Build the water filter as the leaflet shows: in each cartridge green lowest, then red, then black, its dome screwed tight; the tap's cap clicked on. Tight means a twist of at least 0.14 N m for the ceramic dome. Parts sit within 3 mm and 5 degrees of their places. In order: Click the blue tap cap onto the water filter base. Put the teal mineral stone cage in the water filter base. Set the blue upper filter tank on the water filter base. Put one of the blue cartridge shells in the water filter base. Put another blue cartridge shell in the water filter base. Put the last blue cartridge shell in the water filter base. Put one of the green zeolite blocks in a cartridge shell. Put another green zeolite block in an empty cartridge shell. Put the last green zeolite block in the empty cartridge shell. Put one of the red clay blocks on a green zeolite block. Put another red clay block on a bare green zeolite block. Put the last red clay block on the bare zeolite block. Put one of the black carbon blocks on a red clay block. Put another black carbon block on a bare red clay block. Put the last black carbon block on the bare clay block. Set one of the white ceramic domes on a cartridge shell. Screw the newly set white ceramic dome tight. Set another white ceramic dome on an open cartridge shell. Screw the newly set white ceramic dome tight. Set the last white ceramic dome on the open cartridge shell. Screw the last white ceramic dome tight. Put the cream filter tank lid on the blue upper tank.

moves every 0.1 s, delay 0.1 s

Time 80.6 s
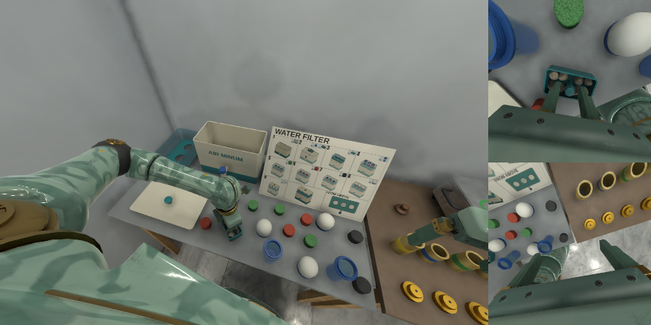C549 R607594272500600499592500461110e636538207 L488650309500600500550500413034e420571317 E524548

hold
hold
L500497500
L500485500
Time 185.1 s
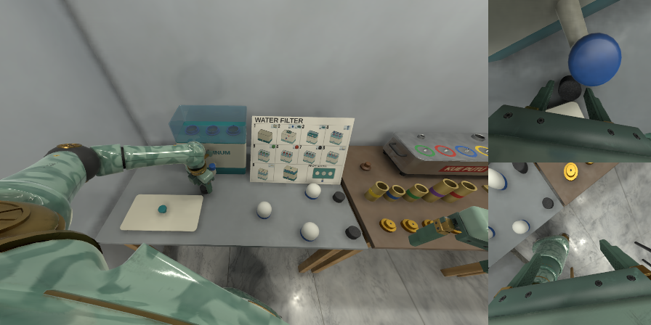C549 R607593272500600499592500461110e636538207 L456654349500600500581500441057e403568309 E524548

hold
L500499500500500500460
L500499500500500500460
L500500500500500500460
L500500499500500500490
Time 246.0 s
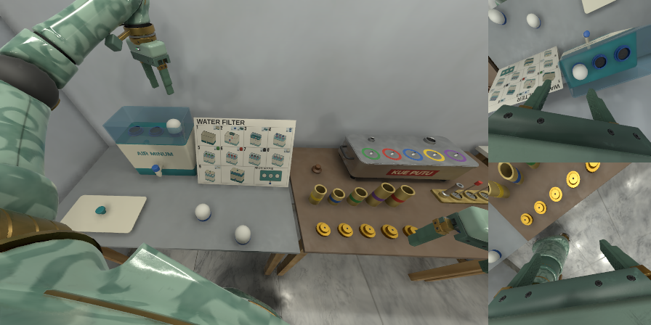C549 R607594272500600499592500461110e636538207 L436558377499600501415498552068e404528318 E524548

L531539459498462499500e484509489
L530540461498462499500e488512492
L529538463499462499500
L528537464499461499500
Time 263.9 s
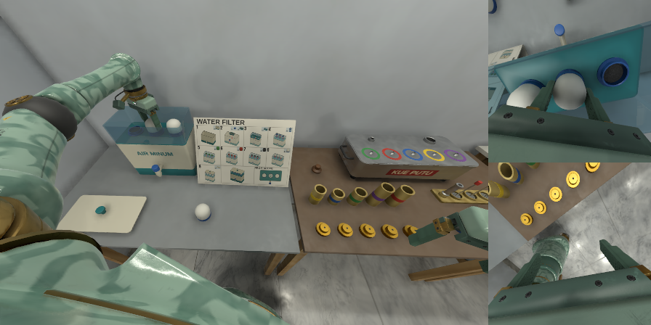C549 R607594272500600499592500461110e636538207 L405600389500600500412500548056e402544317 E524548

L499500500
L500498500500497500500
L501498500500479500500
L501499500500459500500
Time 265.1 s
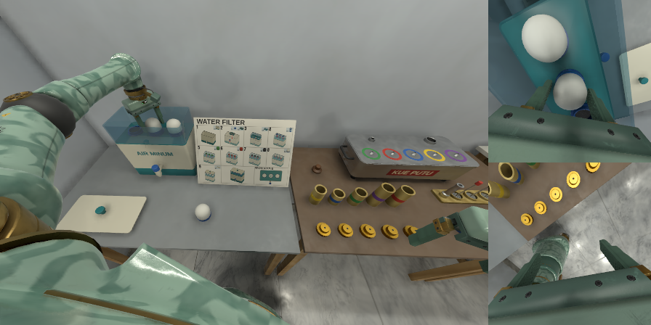C549 R607594272500600499592500461110e636538206 L405600389500600500450500413066e402543317 E524548

L500500500499446499500
L501500500499446499500
L500500500499447500500
L500499499500447500500
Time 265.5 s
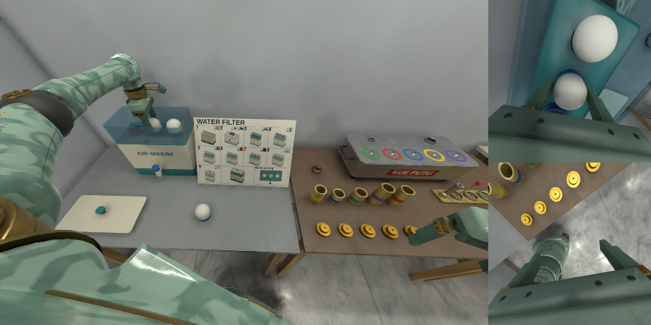C549 R607594272500600499592500461110e637538206 L405600389501600499525499403066e402541317 E524548

L500499499500447500500
L500499499500446499500e498494501
L500500500499446499500
L500500500499447499500
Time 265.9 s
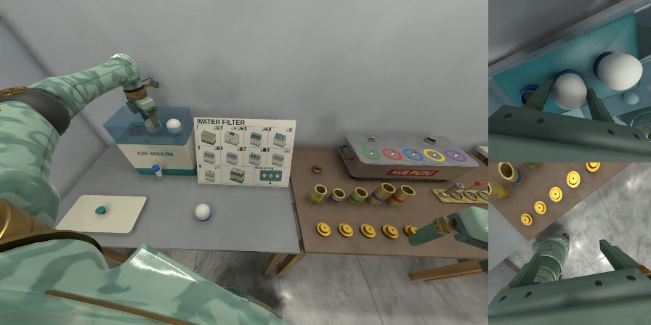C549 R607594272500600499592500461110e637538207 L405600389501600500586500449066e402540316 E524548

L500500500500447500500
L500499500500447500500
L500499499499446499500
L500500499499446499500
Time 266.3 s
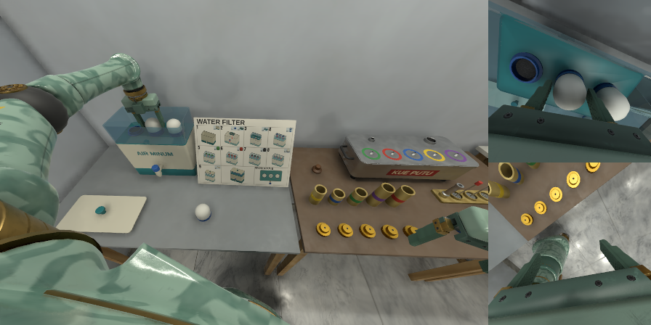C549 R607594272500600499592500461110e637538207 L405600389500600501597500522066e401539316 E524548

L500500499500446500500
L500500500500450500500e500494500
L499499500500468500500
L499499500500487500500
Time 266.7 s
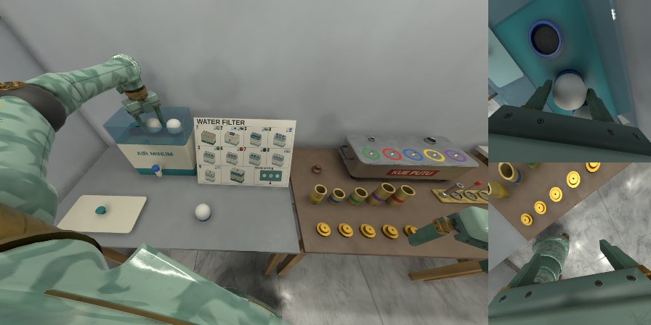C549 R607594272500600499592500461110e637538207 L405601389500600501558500582066e401538316 E524548

hold
hold
L500499499500501500460
L500499499500501500460
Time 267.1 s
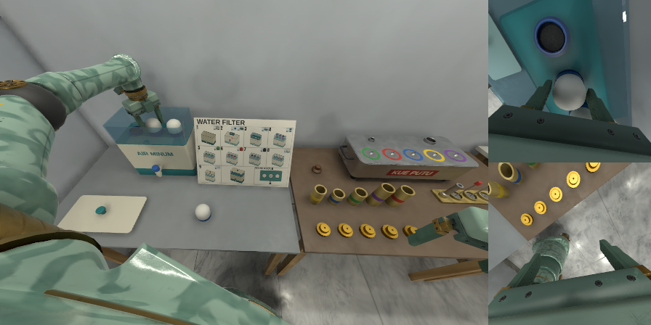C549 R607594272500600499592500461110e637538207 L405601389500600501554500584063e402537316 E524548

L500499499500500500460
L500499500500500500490
L500500500500501500490
L500503499500508500490
L501507499500518500500
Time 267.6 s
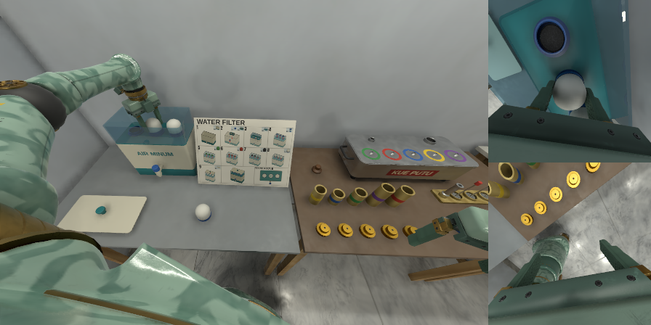C549 R607594272500600499592500461110e637538207 L405601389500600501554499584056e402537316 E524548

L500507499500534500500
L500508499500548500500
L500508499500555500500
L500508499500557500500
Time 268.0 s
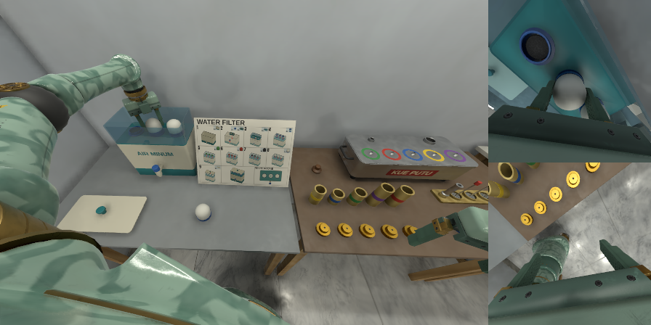C549 R607594273500600499592500461110e636538207 L405601389500600501585499553056e402539317 E524548

L500508499501557500500
L500508499501558500500
L499508499500558501500e500502499
L499507499500558501500
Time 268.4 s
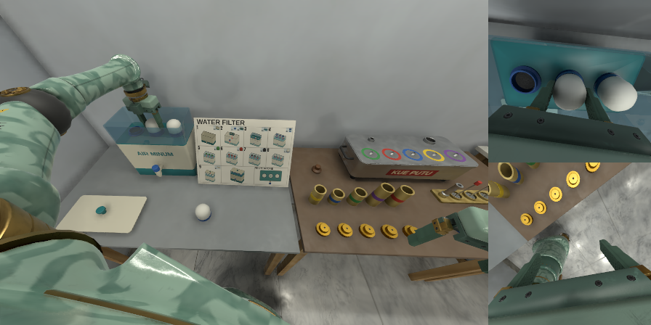C549 R607594273500600499592500461110e636538207 L405601389501600501597499475056e402541317 E524548

L499507499500557501500
L499507499500557501500
L499507499501557501500
L498507499501558501500
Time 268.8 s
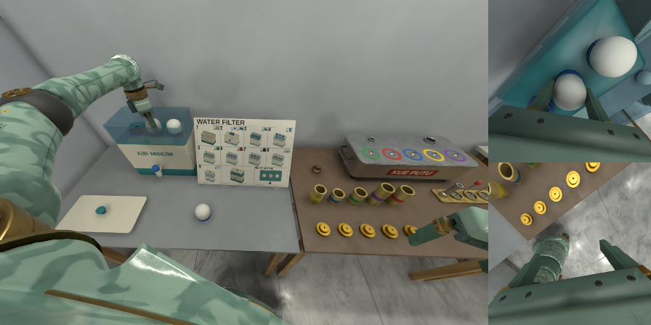C549 R607594272500600499592500461110e636538207 L405601389501600499548499412056e402541317 E524548

L498507499501558501500
L498507500501557501500
L498507500501557501500e499502499
L498507500501557501500
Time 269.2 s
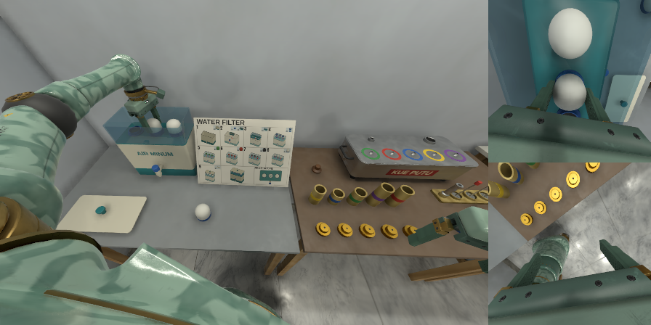C549 R607594273500600499592500461110e636538207 L405601389501600499469499405056e403543317 E524548

L498507500501557501500
L498507501502558501500
L498507501502557500500
L499507501501557500500
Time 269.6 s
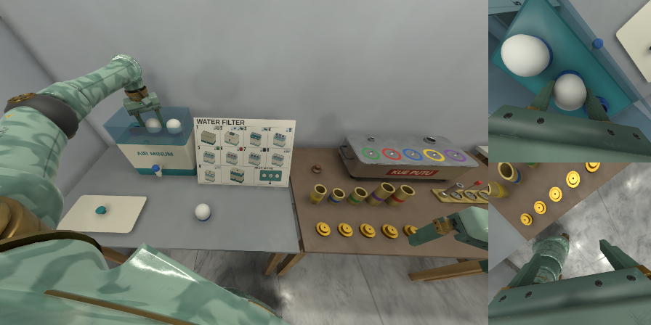C549 R607594272500600499592500461110e636538207 L405601389499600499410499457056e403544317 E524548

L499507501501557500500
L499507501501554500500e497502497
L499507501501535500500
L499507501500514500500
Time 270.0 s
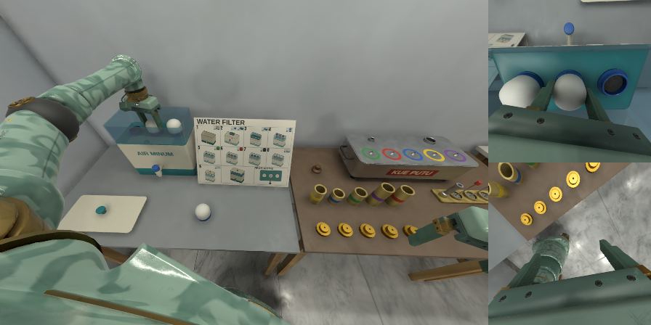C549 R607594272500600499592500461110e636538207 L405601389499600500404499526056e402545317 E524548

hold
hold
L499503501500500500510
L499501501
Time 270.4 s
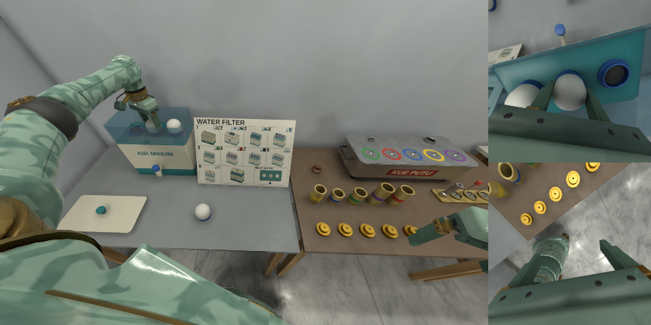C548 R607594273500600499592500461110e636538207 L405601389499600500411500546056e402544317 E524548

L499499500
L500497499500497500500
L500498499500479500500
L501500500500459500500
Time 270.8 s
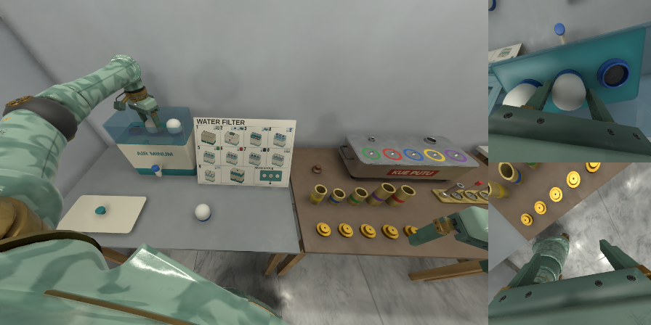C549 R607593272500600499592500461110e637538207 L405601389499600500411500545066e402544316 E524548

L500500500500448500500
L500500499500447500500
L500499499500447499500
L500499499499446499500
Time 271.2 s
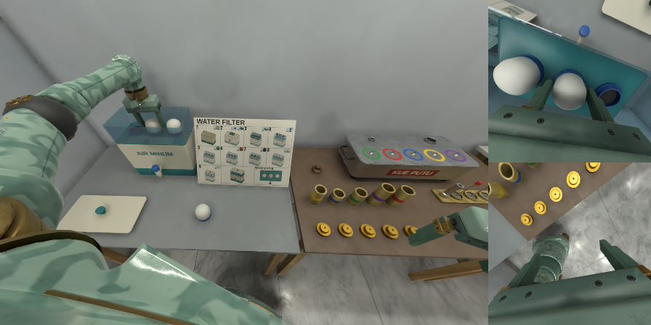C549 R607594272500600499592500461110e637538207 L405601389499600500402499481066e402544316 E524548

L500500500499446500500e502496501
L500500500499447500500
L500499500500447500500
L500500499500447500500
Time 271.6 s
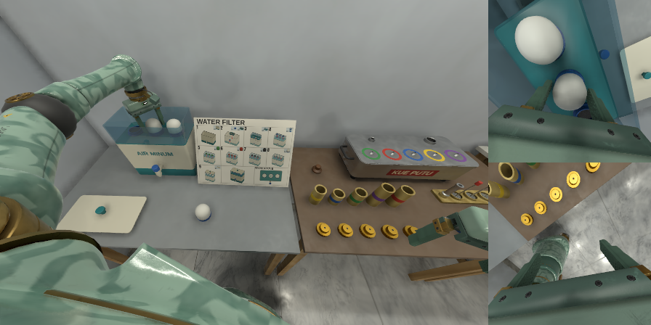C549 R607594272500600499592500461110e637538207 L405601389500600499444499417066e402543317 E524548

L500500499500446500500
L500500500499446499500e501495500
L500499500499446499500
L500499500500447499500
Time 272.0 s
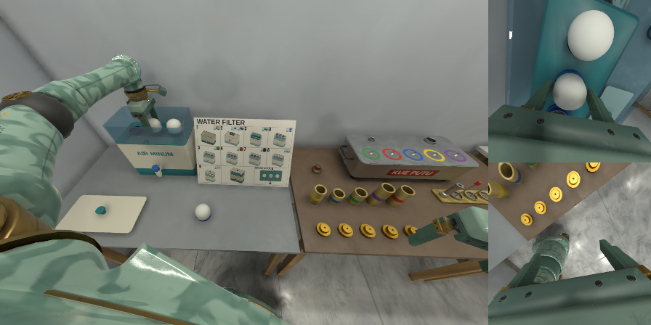C549 R607594272500600499592500461110e637538207 L405601389500600499517499401066e402542317 E524548

L500500499500447500500
L500500499499447500500
L500500500499446499500
L500499500500446499500
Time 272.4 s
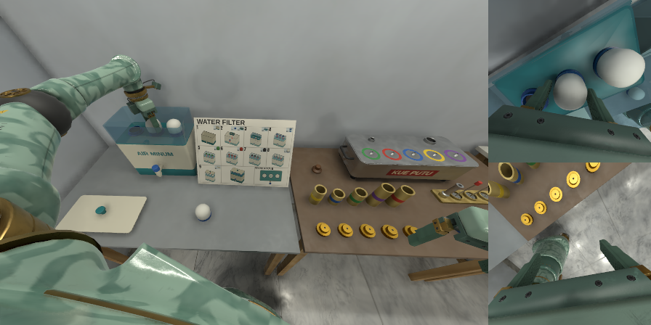C549 R607594272500600499592500461110e637538207 L405601389500600500581500441066e402541317 E524548

L500499499500446500500e498494500
L500499499499447500500
L500500500499447499500
L500500500500447499500
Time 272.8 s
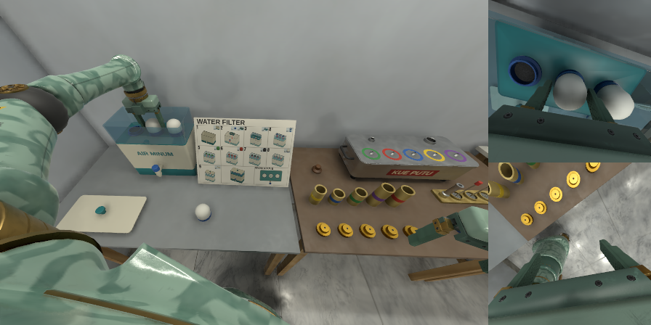C549 R607594272500600499592500461110e637538207 L405601389500600500599500515066e402539316 E524548

L500500500500447500500
L499499499500450500500
L500499499500468500500
L500500499500487500500
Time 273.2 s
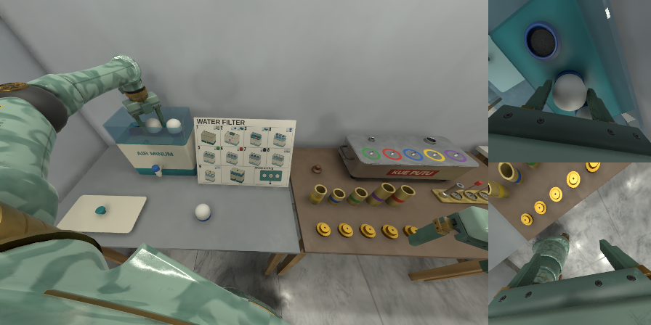C549 R607594272500600499592500461110e637538207 L405601389500600501562500578066e402538316 E524548

hold
hold
L500499500500501500460
L500499500500501500460
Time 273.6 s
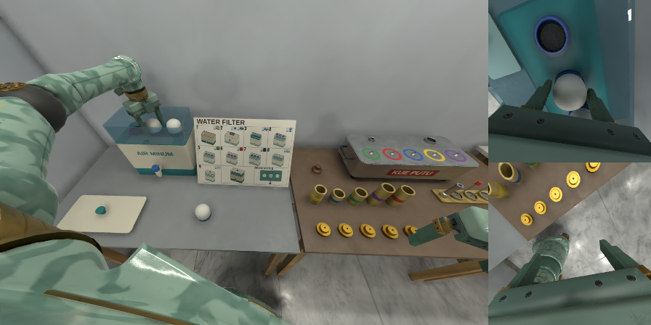C549 R607594272500600499592500461110e637538207 L405601389500600501553500585066e401538316 E524548

L500499500500500500460
L500499499500500500490
L500500499500501500490
L500505500500508500490
L500510500500517500500
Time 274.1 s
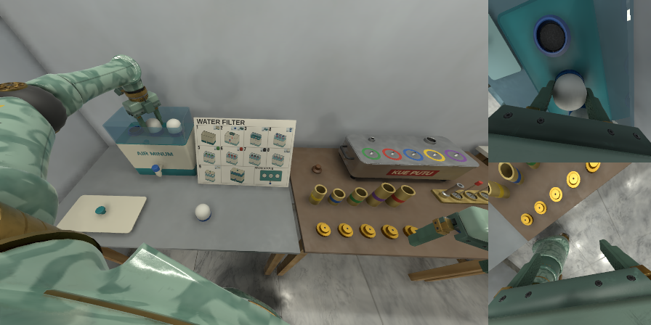C549 R607594272500600499592500461110e637538207 L405601389500600501554500584056e401538316 E524548

L500511500500534500500e502503502
L500511500500548500500
L500511500500555500500
L499511500500557500500
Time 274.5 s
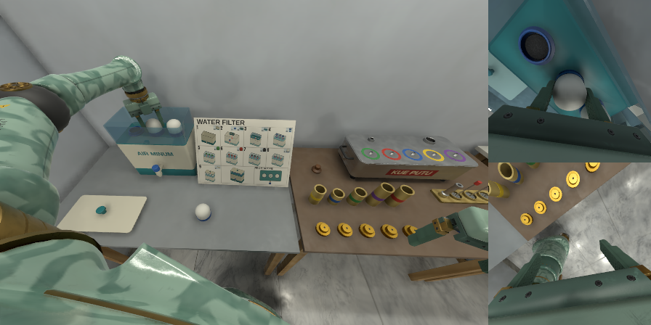C548 R607594273500600499592500461110e636538207 L405602389500600501584500554056e402539318 E524548

L499511500500558500500
L499511500500557500500
L499511500500558500500
L499511500500558500500e500504498
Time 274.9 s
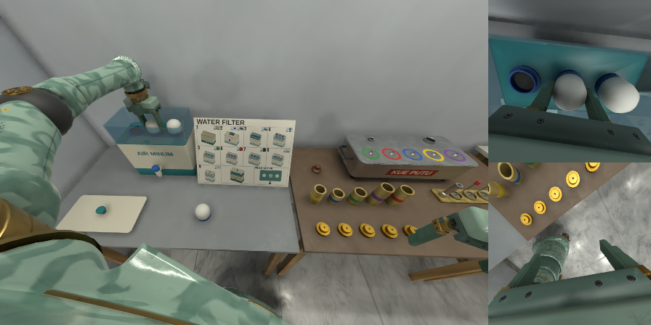C548 R607594273500600499592500461110e636538207 L405602389500600500597500476056e402541318 E524548

L499511500500558500500e500503498
L499511500500557500500
L499511500500557501500
L499511500500557501500
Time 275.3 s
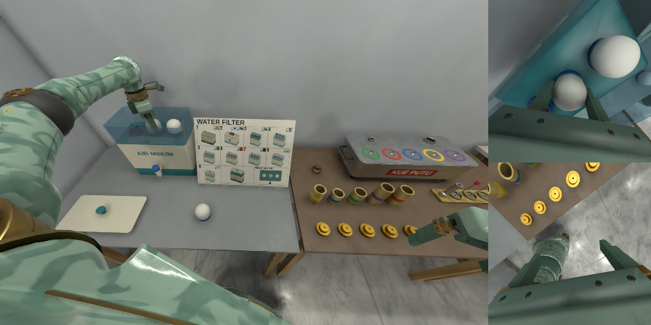C548 R607594273500600499592500461110e636538207 L405602389501600500549499413056e402541318 E524548

L499510500500557501500
L499510500501557501500
L499510500501558501500
L499510500501557501500e498503499
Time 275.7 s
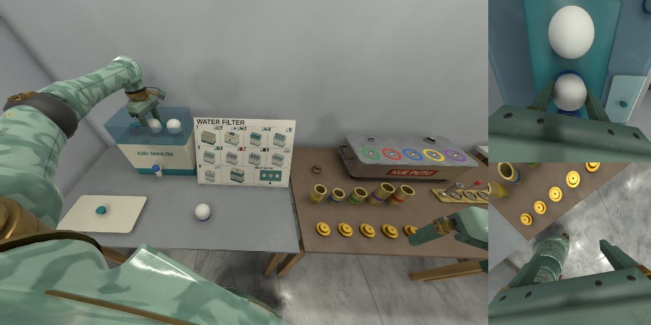C549 R607594272500600499592500461110e636538207 L405602389500600499470499405056e403543318 E524548

L499510500501558501500
L499510501501558500500
L499510501500557500500
L499510501500557500500
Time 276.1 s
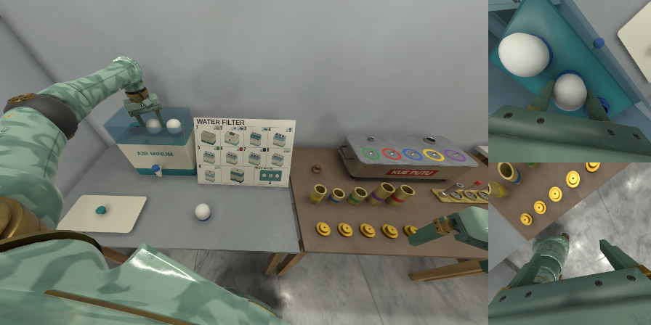C548 R607594273500600499592500461110e636538207 L405602389500600499410499457056e403544318 E524548

L499510501501558500500
L499510500501554500500
L499510500500535500500
L499510500500515500500
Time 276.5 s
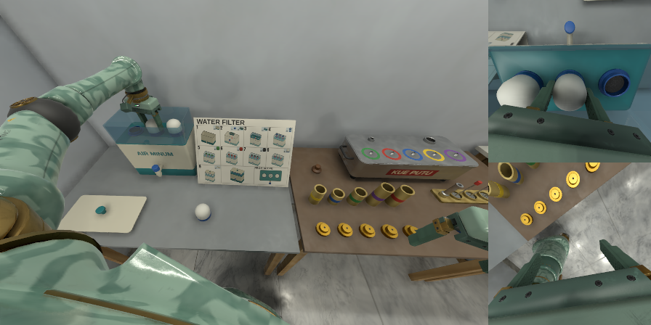C548 R607594273500600499592500461110e636538207 L405602389500600500406500534056e402545317 E524548

hold
hold
L499505500499501501513
L499501500
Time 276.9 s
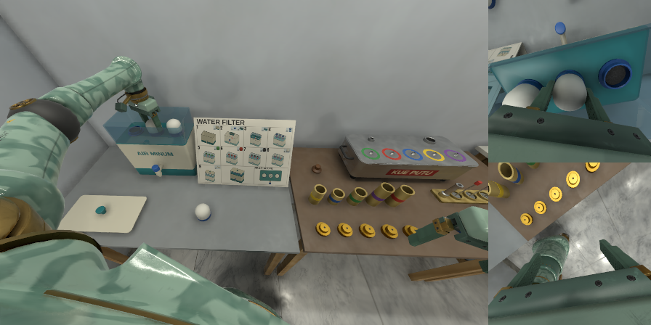C548 R607594273500600499592500461110e636538207 L405602389500600501411500545056e402546317 E524548

L499500500
L500495499500500500500
L500483499501498500500e497490499
L500470499501495500500
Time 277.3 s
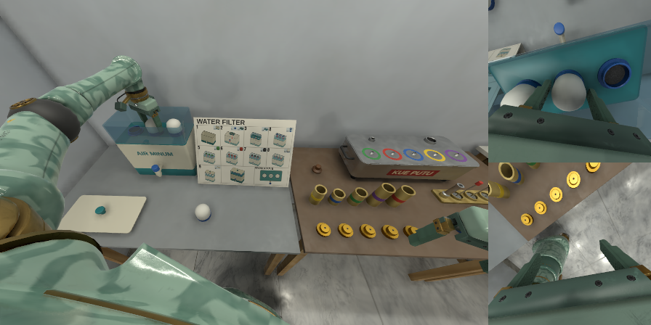C549 R607593272500600499592500461110e637538206 L405602389499600499411499546069e403545316 E524548

L502456497500489500500
L508447494499484499500
L521449485500481499500
L533461475500479500500
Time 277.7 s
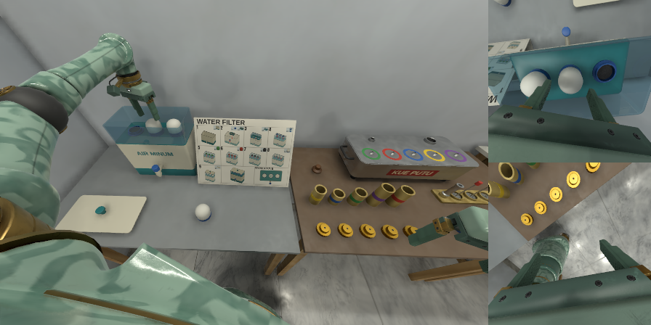C549 R607594272500600499592500461110e637538207 L406585388499600500405500532069e401538316 E524548

L542483467499478500500
L548501463499477500500
L550515462498476499500
L550520462498475499500
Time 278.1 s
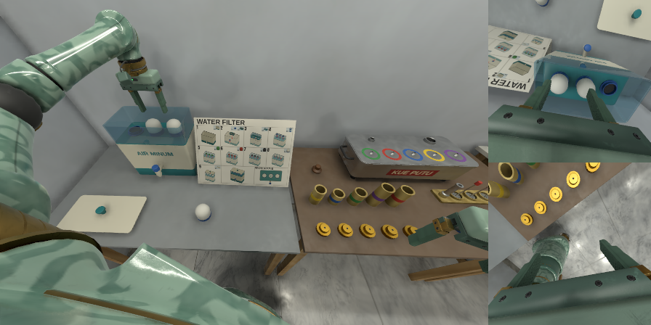C549 R607594272500600499592500461110e637538207 L423576376499600501400499502069e395535311 E524548

L550523462499474499500e497500497
L550524462499473499500
L550523462499473499500
L550524463499473499500
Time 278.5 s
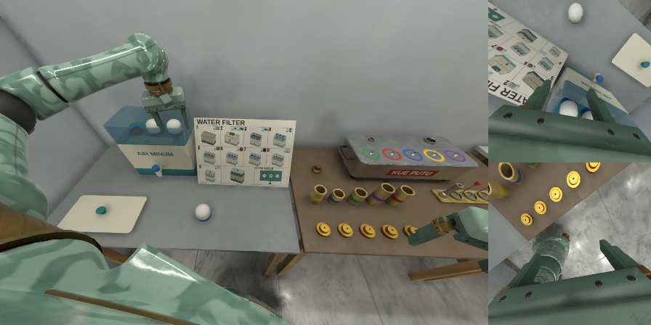C549 R607594273500600499592500461110e637538207 L443585362499600501406499465069e393536310 E524548

L550523463499473499500
L550523462499472499500
L549523462499472499500
L549523463499472499500
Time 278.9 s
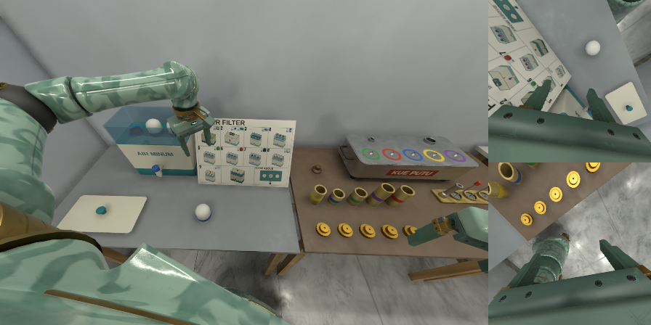C549 R607594272500600499592500461110e637538207 L464595347499600500427499432069e400538315 E524548

L549523464499472499500e537501521
L550523463499472499500e542502521
L549522463500473500500e545506519
L549522463500474500500
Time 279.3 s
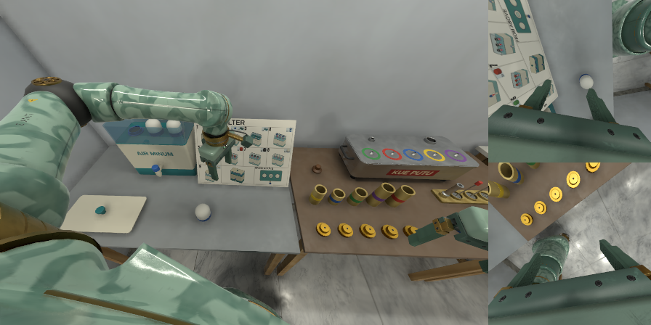C549 R607594272500600499592500461110e636538207 L485604332500600500459499409069e414538324 E524548

L549522463500474499500
L549522463499474499500
L549522463499475499500
L549522464500476499500
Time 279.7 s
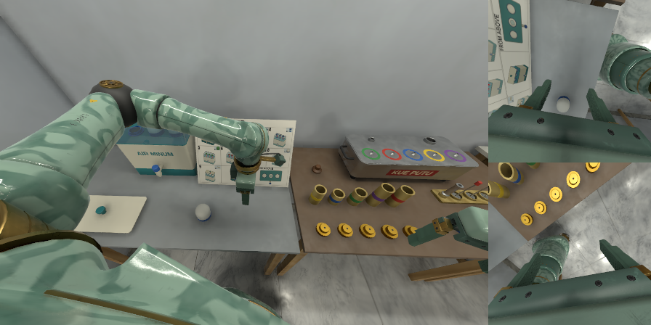C549 R607594272500600499592500461110e636538207 L505614318499600500496500400069e436543330 E524548

L549523464500477499500
L548524465500478499500
L545526467500480500500
L540528471500483499500
